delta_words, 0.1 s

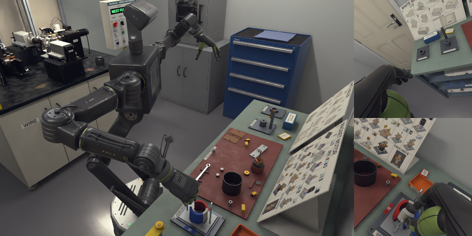R 34 660 561, 13 96 23, 90 -2 -43, 0, tips 16 38 124, 17 56 126, 7 44 64, -10 43 57, -22 41 52. L 165 468 1375, 0 100 0, -99 0 15, 96, tips 15 12 123, 21 -106 124, 4 -106 125, -13 -107 122, -28 -104 102. Base. Camera 775, -1 53 85, 100 1 0

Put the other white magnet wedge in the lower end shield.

R right 0 tipaway 0t501508497i501492497m500500500r500500500l500500500 L right 0 tipaway 0t500500500 B500500500
